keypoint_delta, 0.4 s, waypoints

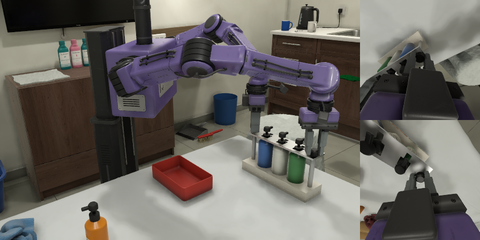R 376 435 860, 0 100 1, 99 0 -10, 25. L 243 436 1045, 0 100 -1, 17 1 99, 24. Base. Camera 594, -1 36 93, 100 3 0

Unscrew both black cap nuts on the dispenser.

R501503499533500478468500519 L501502500477501470522501531 B500500500
